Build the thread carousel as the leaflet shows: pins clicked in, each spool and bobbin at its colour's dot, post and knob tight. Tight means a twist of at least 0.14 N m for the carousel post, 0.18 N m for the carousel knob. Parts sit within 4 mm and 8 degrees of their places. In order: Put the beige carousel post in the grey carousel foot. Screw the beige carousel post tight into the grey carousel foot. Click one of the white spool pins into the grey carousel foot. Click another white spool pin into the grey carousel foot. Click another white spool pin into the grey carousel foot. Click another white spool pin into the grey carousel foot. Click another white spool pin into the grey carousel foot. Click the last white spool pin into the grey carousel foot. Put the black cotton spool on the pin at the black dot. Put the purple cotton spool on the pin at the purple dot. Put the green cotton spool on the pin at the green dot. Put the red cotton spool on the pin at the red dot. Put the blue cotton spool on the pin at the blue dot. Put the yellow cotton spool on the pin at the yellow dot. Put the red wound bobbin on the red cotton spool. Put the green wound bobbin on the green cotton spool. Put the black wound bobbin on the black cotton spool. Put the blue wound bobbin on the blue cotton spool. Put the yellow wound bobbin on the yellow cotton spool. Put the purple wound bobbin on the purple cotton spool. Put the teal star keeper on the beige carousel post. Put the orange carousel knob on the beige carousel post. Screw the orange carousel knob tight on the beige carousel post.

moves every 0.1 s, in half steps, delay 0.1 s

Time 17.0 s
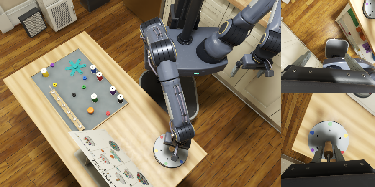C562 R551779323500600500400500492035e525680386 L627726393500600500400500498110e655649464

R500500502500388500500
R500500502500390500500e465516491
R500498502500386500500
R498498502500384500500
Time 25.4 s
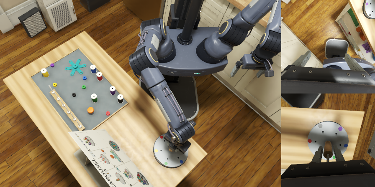C562 R551779323500600500577500437035e510688383 L627726393500600500400500498110e655649464

hold
hold
hold
hold
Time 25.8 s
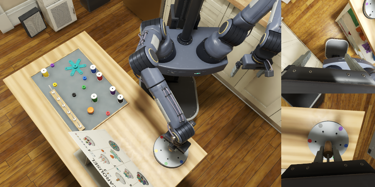C562 R550779323500600500577500436025e510688383 L627726393500600500400500498110e655649464

R500498502
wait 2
R500498502500546500500
R500498502500592500500
R500498502500614500500e518488502
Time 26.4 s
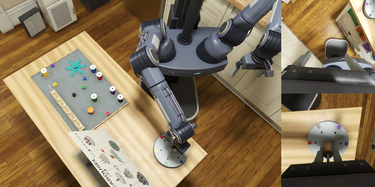C562 R550779323500600500544500410025e512687383 L627726393500600500400500498110e655649464

R500498502500614500500
R500498502500614500500
R500498502500614500500
R500498502500612500500
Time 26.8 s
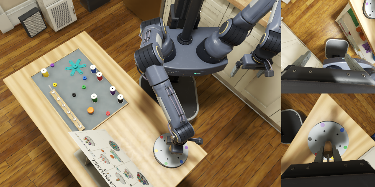C562 R550779323500600500475500403025e517684384 L627726393500600500400500498110e655649464

R500498502500616500500
R500498502500614500500
R500498502500616500500
R500498502500614500500
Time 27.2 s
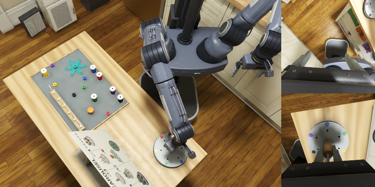C562 R550779323500600500411500454025e522681385 L627726393500600500400500498110e655649464

R500498502500614500500
R500498502500616500500
R500498502500614500500
R500498502500610500500
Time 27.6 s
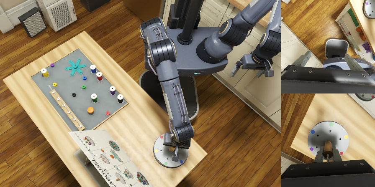C562 R550779323500600500406500534025e529679387 L627726393500600500400500498110e655649464

R500498502500610500500
R500498502500614500500
R500498502500612500500
R500498502500614500500
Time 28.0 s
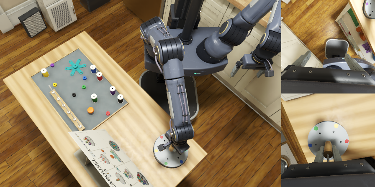C562 R550779323500600500470500595025e536678388 L627726393500600500400500498110e655649464

R500498502500614500500
R500498502500612500500e528504504
R500498502500616500500
R500498502500616500500
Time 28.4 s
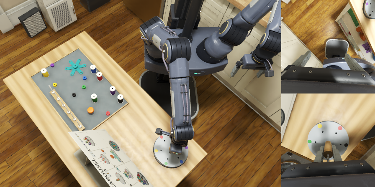C562 R550779323500600500541500591025e543679389 L627726393500600500400500498110e655649464

R500496502500612500500
R500496502500614500500
R500496502500606500515
R500496502500566500510
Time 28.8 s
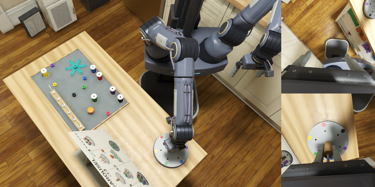C562 R550780323500600500594500534025e550680391 L627726393500600500400500498110e655649464

R500496502500528500500
hold
hold
hold
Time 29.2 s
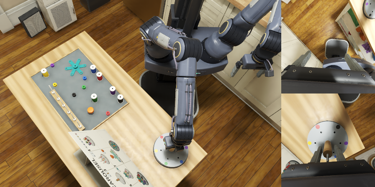C562 R551779323500600500597500522035e551680391 L627726393500600500400500498110e655649464

hold
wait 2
R500500502500454500500
R500500502500408500500
R498498502500388500500
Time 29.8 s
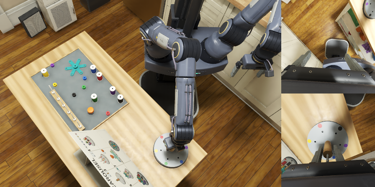C562 R551779323500600500586500551035e548680390 L627726393500600500400500498110e655649464

R498498502500384500500
R500498502500386500500
R500498502500388498500
R500498502500386498500
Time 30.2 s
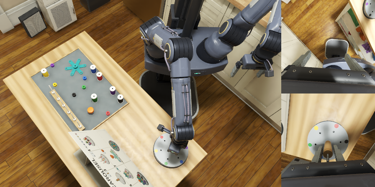C562 R551779324500600500520500598035e541679389 L627726393500600500400500498110e655649464

R498498502500384500500
R498498502500384500500
R500500502500388500500
R500498502500388500500
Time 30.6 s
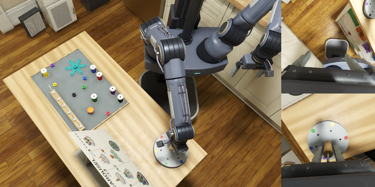C562 R551779323500600500433500574035e534679388 L627726393500600500400500498110e655649464

R500498502500388500500
R498498502500388500500
R500498502500386498500
R500498502500386500500
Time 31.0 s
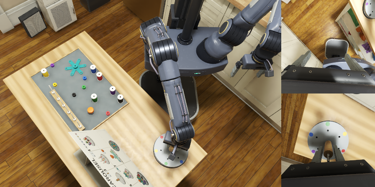C562 R551779323500600500401500512035e527680386 L627726393500600500400500498110e655649464

R498500502500388500500
R500500502500388500500
R500498502500386500500
R500498502500384500500
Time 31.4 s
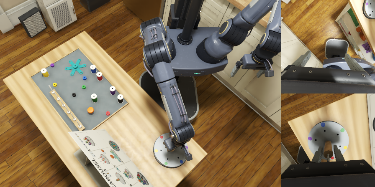C562 R551779323500600500424500435035e521682385 L627726393500600500400500498110e655649464

R500500502500386500500
R500500502500386500500
R500498502500386500500
R498498502500388500500
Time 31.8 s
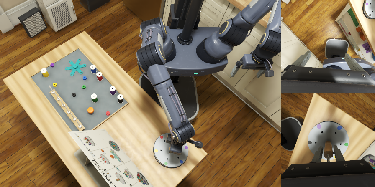C562 R551779323500600500496500400035e516684384 L627726393500600500400500498110e655649464

R500498502500388500500e471522492
R500500502500384500500
R498498502500392500500
R500498502500432498500
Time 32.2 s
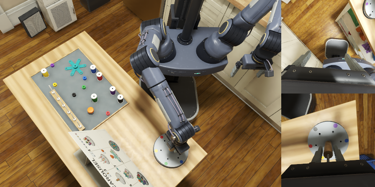C562 R550779323500600500574500433035e510688383 L627726393500600500400500498110e655649464

R500498502500474498500
hold
R500500502500500500465
hold
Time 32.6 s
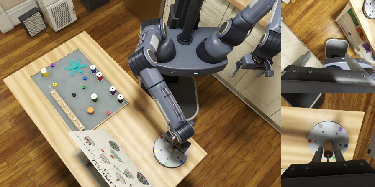C562 R551779323500600500577500437035e509689382 L627726393500600500400500498110e655649464

R500498502
hold
hold
hold
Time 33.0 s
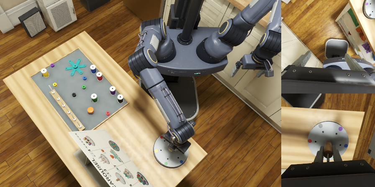C562 R551779323500600500577500437025e509689382 L627726393500600500400500498110e655649464

hold
hold
R500500502498546500500
R500500502500592502500
R500500502500612502500
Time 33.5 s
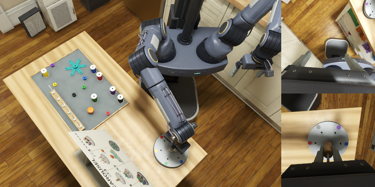C562 R551779323500600500554500416025e511687383 L627726393500600500400500498110e655649464

R500500502500614500500
R500500502500616500500
R500498502500612502500
R500498502500612500500
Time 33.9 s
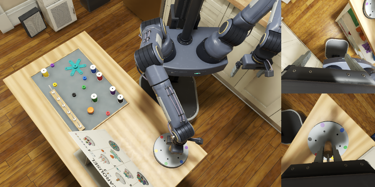C562 R551779323500600500474500403025e517684384 L627726393500600500400500498110e655649464

R500498502500614500500
R500498502500614500500
R500498502500614500500
R500498502500614500500
